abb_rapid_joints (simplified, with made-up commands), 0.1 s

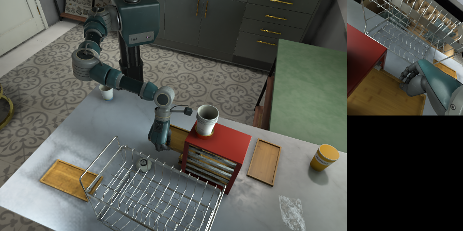R joints 89 24 -100 76 -114 78 -71, 665 -64 147, -4 27 -96, 65 -72 -23, 2, tips 16 35 124, 26 51 124, 2 52 124, -9 40 60, -20 38 55. Torso joints 785. Base. Camera 1197 -305 947, -62 30 -73, 40 92 5
MoveAbsJ [88.5,23.7,-100.0,75.6,-114.3,77.5,-71.4], v10, fine, tool0;
g_MoveTo 1.6;
Set_thumb [15.6,35.3,124.3];
Set_index [25.7,51.5,124.4];
Set_middle [2.1,52.2,123.9];
Set_ring [-9.3,39.9,60.3];
Set_little [-20.2,38.4,54.7];
Set_torso [784.8];
Set_base [0.0,0.0,0.0];

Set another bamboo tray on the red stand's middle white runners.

MoveAbsJ [86.9,23.8,-99.2,75.6,-118.6,71.2,-67.4], v150, fine, tool0;
g_MoveTo 0.0;
Set_thumb [18.6,65.5,110.3];
Set_index [19.2,36.3,117.1];
Set_middle [5.2,39.1,116.1];
Set_ring [-9.5,40.1,59.9];
Set_little [-19.7,38.3,54.8];
Set_base [0.0,0.2,0.0];
